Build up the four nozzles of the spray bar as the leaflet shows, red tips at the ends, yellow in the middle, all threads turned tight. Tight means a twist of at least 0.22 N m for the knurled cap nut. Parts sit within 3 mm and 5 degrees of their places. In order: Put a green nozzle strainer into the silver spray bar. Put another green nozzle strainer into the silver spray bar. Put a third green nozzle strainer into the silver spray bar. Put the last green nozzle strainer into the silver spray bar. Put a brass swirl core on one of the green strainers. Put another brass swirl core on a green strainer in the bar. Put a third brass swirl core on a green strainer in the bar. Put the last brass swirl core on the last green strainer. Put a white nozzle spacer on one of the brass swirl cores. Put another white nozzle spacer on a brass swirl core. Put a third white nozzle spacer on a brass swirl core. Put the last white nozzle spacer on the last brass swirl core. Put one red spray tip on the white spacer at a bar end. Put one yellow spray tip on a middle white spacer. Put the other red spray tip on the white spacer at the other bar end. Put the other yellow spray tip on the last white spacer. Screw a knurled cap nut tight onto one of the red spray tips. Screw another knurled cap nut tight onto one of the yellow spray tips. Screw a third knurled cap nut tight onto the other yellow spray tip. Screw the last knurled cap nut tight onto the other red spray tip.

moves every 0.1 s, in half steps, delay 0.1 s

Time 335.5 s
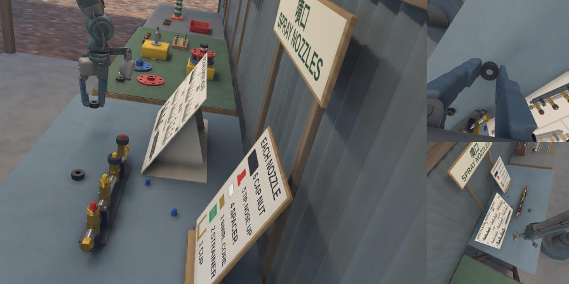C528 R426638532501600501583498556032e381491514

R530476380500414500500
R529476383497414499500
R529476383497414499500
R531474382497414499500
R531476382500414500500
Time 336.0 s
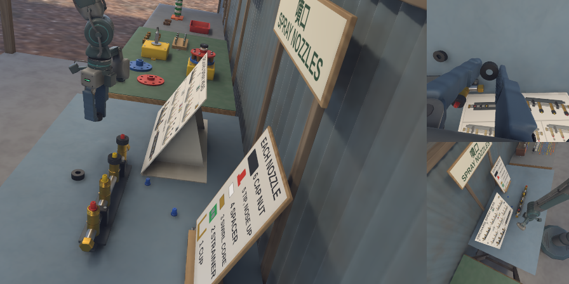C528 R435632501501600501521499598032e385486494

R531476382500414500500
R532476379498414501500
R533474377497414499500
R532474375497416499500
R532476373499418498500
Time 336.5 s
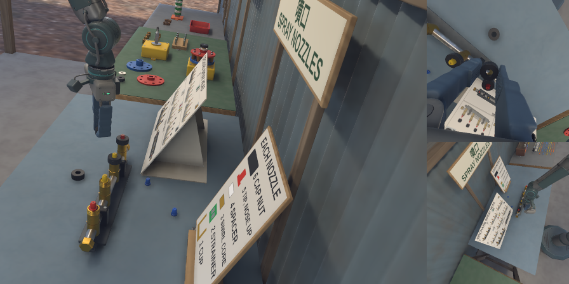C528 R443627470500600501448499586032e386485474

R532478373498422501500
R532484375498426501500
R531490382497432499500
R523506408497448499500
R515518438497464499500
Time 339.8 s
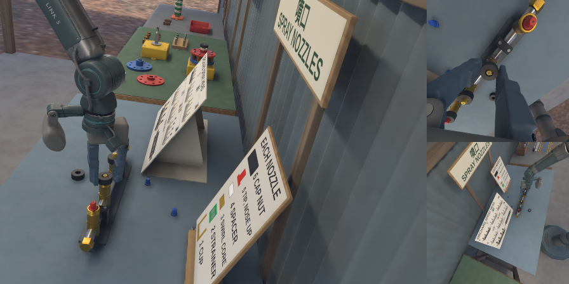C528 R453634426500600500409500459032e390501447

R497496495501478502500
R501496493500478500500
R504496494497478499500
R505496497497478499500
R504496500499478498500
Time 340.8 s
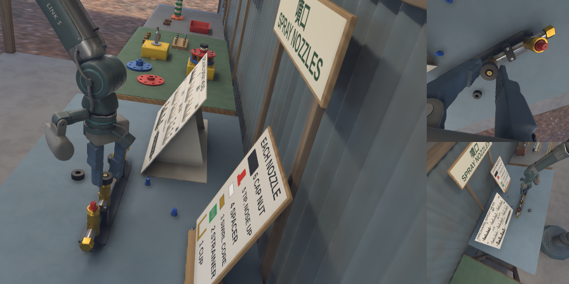C528 R455634425500600499433499426032e390502447

R497498499500482500500
R499500498500490500500
R498502501500508500500
R495504504500534500500
R493504508500564500500
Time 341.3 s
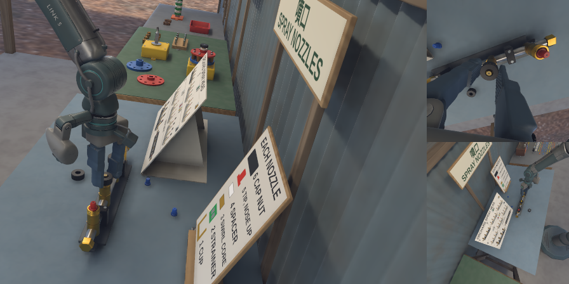C528 R455635424500600499441499420032e390502446

R490502511500592500500
R492498515500610500500
R492498517500616500500
R497498517502616499500
R499498518502616499500
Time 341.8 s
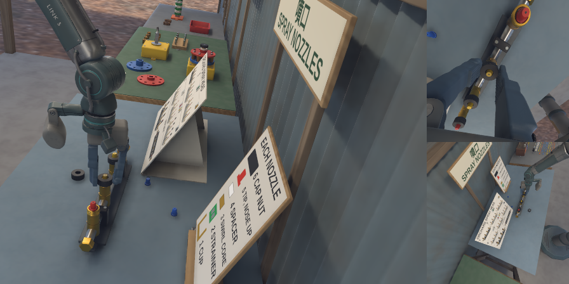C528 R453635427499600499401499486032e390502448

R503498516502616499500
R505498515500616500500
R509498514500616500500
R510498511501616497500
R512498508501616497500
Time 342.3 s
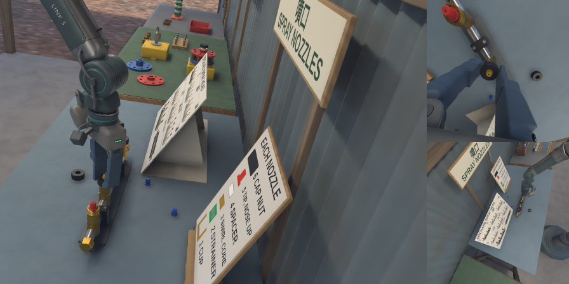C528 R455636431499600500437499577032e391502449

R513498505501616497500
R514498502500618500500
R513498499500618500500
R513498494499616498500
R512498492499616498500
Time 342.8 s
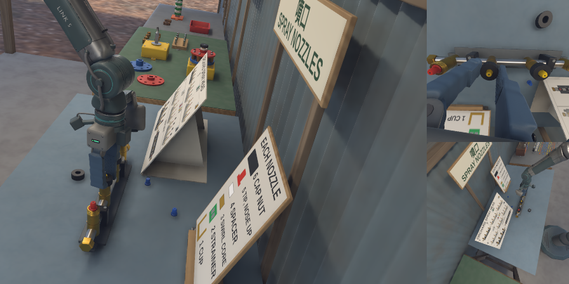C528 R458636432500600501534499594032e392504450

R508496490499616498500
R506496489499616498500
R502496486499616498500
R500496485499616498500
R498496486499616498500
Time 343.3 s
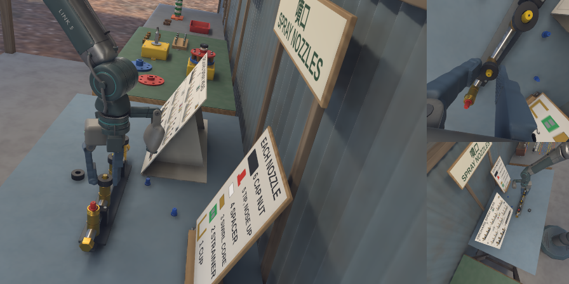C528 R461636429502600500598498520032e392506449

R493498485500616500500
R491498486500616500500
R488498488500616500500
R485496492498616501500
R484496494498616501500
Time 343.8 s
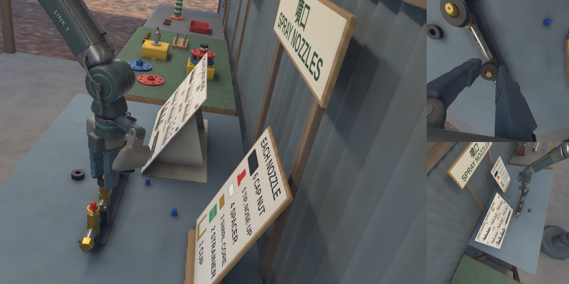C528 R460636425502600500568498426032e392506447

R483498497500604500500
R487496500500582500500
R489498501501554502500
hold
hold
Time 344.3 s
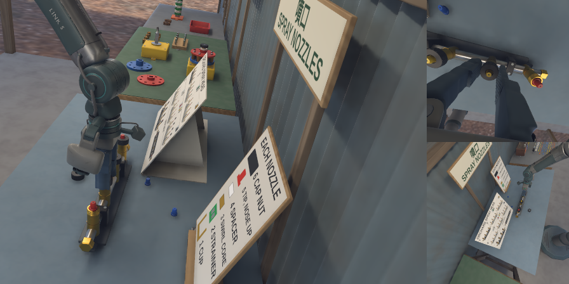C528 R457636424501600499494499400032e391504446

R498496501500500500500
hold
hold
R498496501500500500512
hold
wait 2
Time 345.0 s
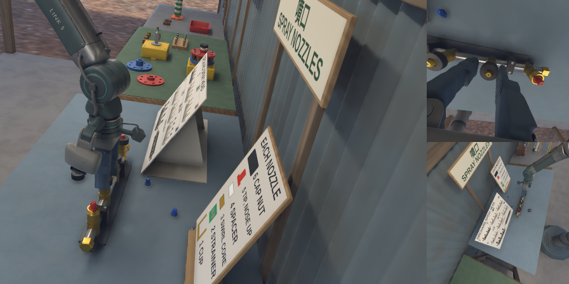C528 R457636424500600499492499400044e391504446

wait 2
R498498501499492498500
R499500498499478498500
R505500497500450500500
R512498501500414500500
R515498508500388500500
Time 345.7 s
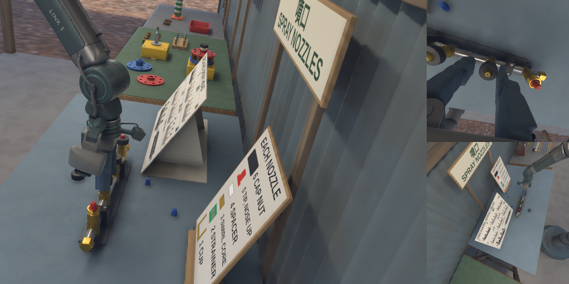C528 R458636423501600499508499400044e391505446

R513498514500378500500
R512496516499376498500
R508496518499376498500
R505496520499376498500
R499498522500376500500
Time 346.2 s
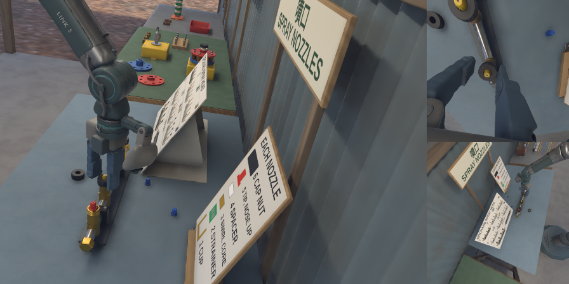C528 R462636426502600499590498457044e392507448

R495496522500376500500
R491496519500376500500
R486496517500376500500
R483498517500376500500
R482498513500376500500
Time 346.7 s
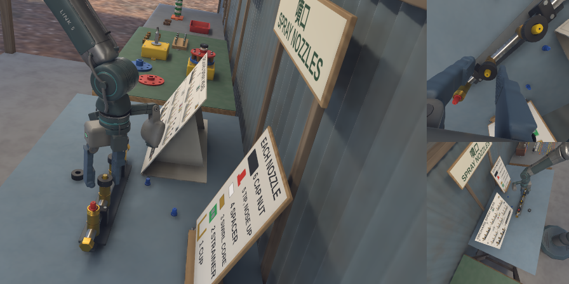C528 R461636431502600500579499561044e393506450

R477498508500376500500
R478496504500376500500
R478496499500376500500
R479496497500376500500
R479498492500376500500
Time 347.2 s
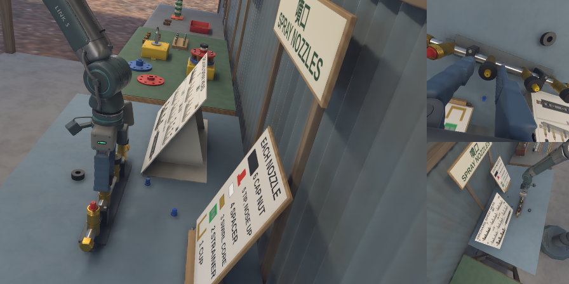C528 R456636432501600501482499598044e392502450

R484496490500394500500
R492498488500428500500
R498496492498460501476
R499498498
hold
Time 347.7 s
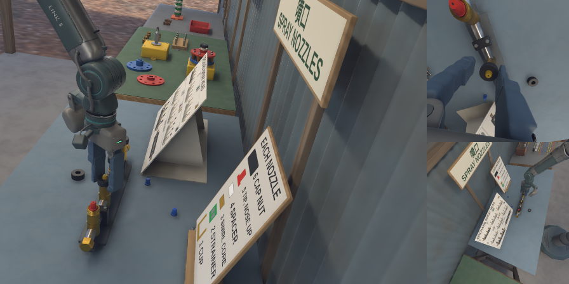C528 R454636430500600501418499557043e391502449

hold
R499496503500514500500
R503496505500536500500
R504498509499566498500
R509498509501594497500
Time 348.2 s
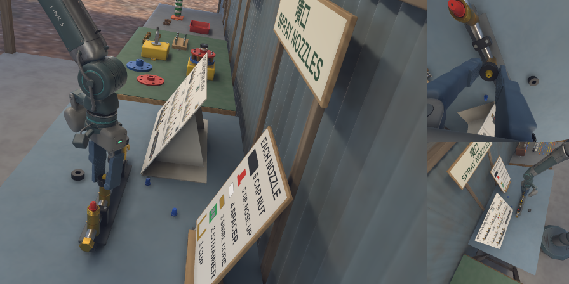C528 R454636430499600500424499565032e391502449

R513498509501612497500
R514498507500616500500
R515498504500618500500
R515496500501618497500
R514498496499618498500
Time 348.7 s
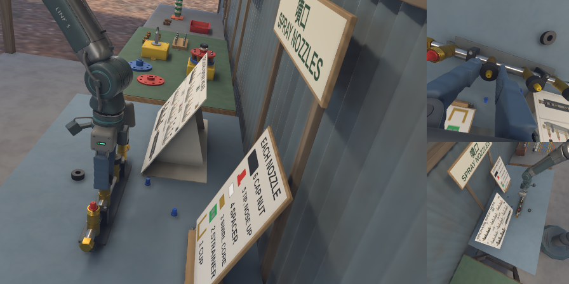C528 R457636432500600501507499600032e392504450

R514496491499618498500
R510496489499620498500
R509496487499620498500
R504496485499618498500
R501496484499618498500
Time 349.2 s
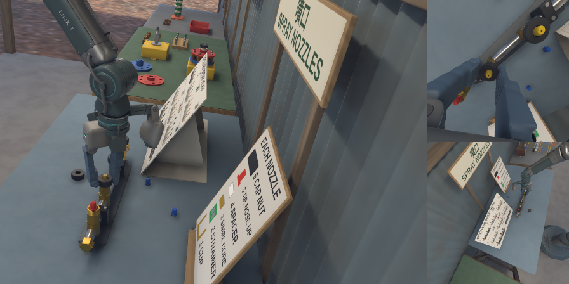C528 R461636430501600501590498543032e393506449

R499496483499618498500
R494496483500620500500
R491496485500620500500
R487496486498618501500
R484496490498618501500
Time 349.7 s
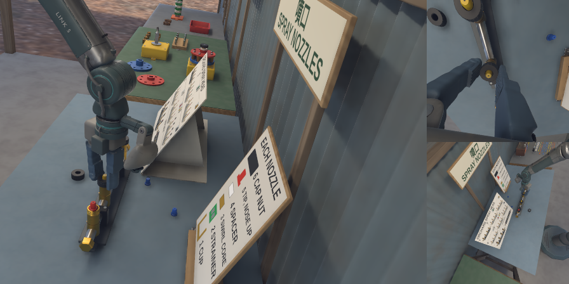C528 R461636426502600500582498443032e392507447

R483496492498618501500
R483496497500606500500
R486496498500584500500
R489496501501554502500
R494496501501526502500
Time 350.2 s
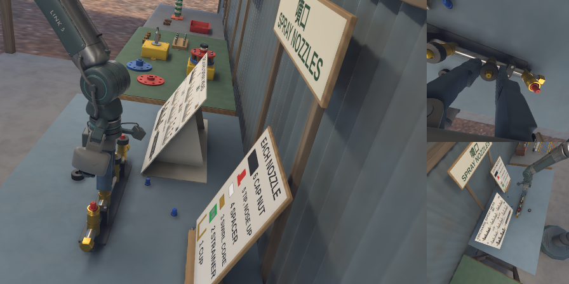C528 R458637424502600499502499400032e391505446

hold
R496496502500500500500
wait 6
R495496503500500500512
hold
hold
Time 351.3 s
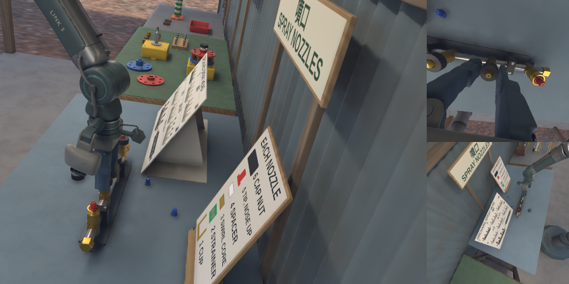C528 R457637424501600499491499400032e391505446

hold
R500496500500492500500
R502496499500478500500
R505496497500448500500
R512496501499412498500
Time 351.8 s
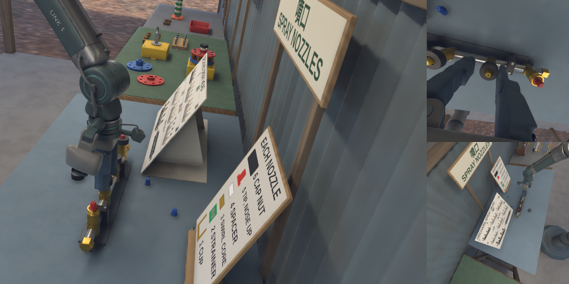C528 R457636424501600499498499400044e391505446

R514496507499388498500
R515498513499378498500
R512498516500376500500
R508496518500376500500
R505496520500376500500
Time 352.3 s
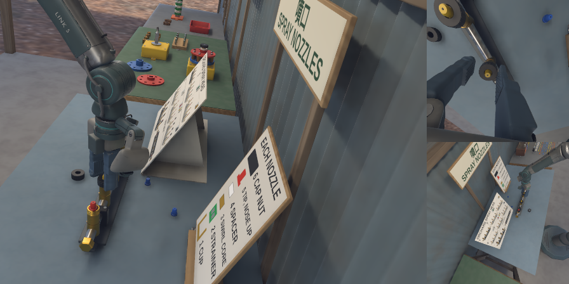C528 R461636425502600499579498439044e392507447

R499496522499376498500
R495496522499376498500
R491496519500376500500
R488496517500376500500
R483498517500376500500
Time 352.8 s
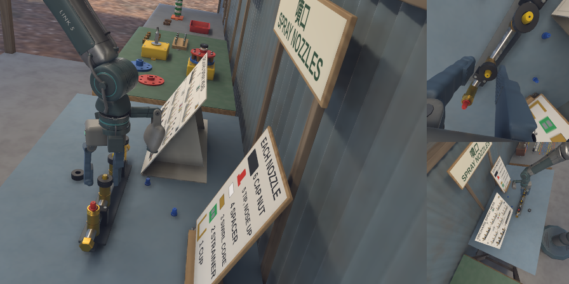C528 R461636430502600500591498542044e393506449

R480496514500376500500
R477498508500376500500
R478496504500376500500
R478498499500376500500
R479496497500376500500
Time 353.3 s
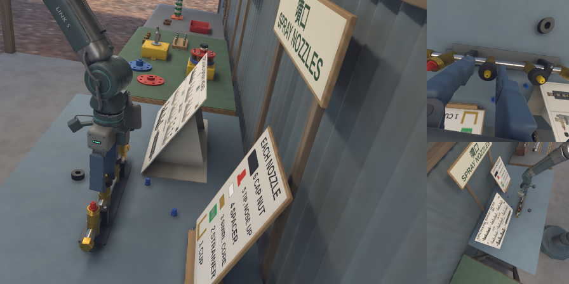C528 R457636433501600501504499600044e392503450

R481498491500376500500
R486496489498396501500
R491498491498428501500
R497496495500460500476
R499496498500484500500
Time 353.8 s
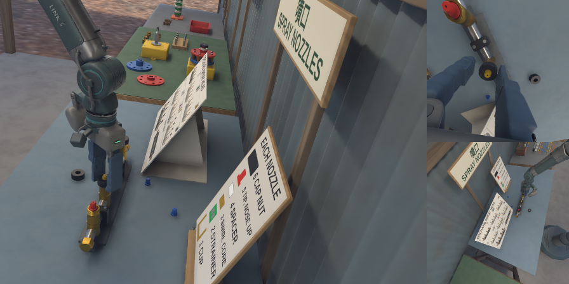C528 R454636430500600500421500562044e391501449

hold
hold
hold
hold
R497498503500512500500
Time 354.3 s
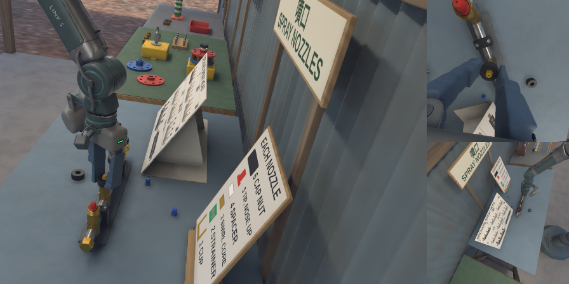C528 R454636430500600501417499556032e391502449

R500498504500534500500
R503498507500566500500
R507498510500594500500
R510498508500612500500
R512498508500618500500
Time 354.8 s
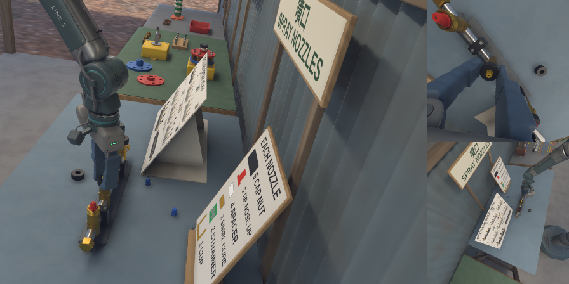C528 R455636431500600501447499585032e391502449

R512498503499618498500
R513498500499618498500
R514498496499620498500
R512498492499620498500
R509498491499618498500
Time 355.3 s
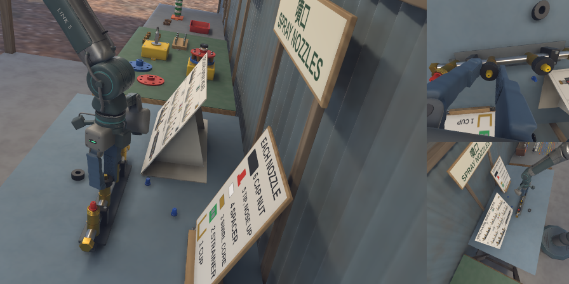C528 R459636432501600501547499588032e392505450

R508498488499618498500
R504498485499620498500
R500498485499620498500
R497496484499618498500
R493498485500618500500
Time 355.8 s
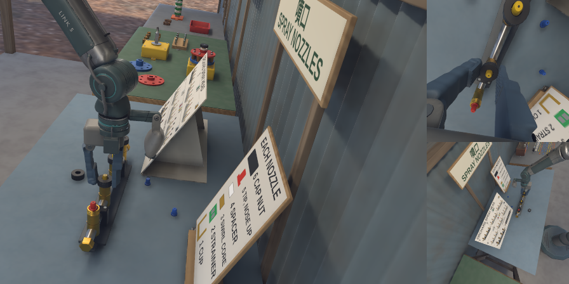C528 R461636428502600500600498503032e393506448

R490498487500618500500
R488498488500620500500
R484498490500620500500
R481498493500618500500
R482498495500606500500
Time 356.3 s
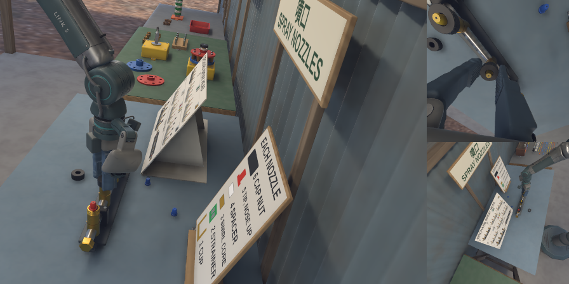C528 R460636425502600499552498415032e392506447

R484498499500584500500
R489498501500554500500
R492498502501524502500
hold
R496496502500500500500
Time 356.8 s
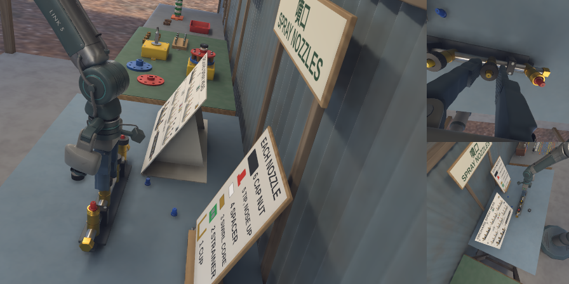C528 R457637424501600499492499400032e391505446

hold
hold
R496496502500500500512
hold
hold
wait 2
